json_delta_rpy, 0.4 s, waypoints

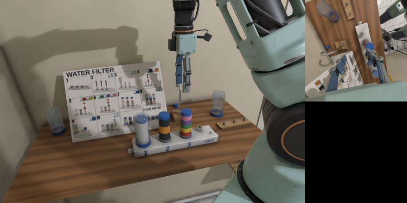R 427 -191 1086, 0 0 -100, -84 54 0, 76. Base. Camera 0 335 1367, 67 -58 -47, -68 -74 -5

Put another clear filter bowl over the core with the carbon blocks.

{"arm": {"position": {"x": -14.3, "y": -88.1, "z": -9.6}, "rotation": {"roll": 0.1, "pitch": -0.3, "yaw": 25.7}}, "base": {"forward": -0.1, "left": -0.2, "turn_left": 0.0}}
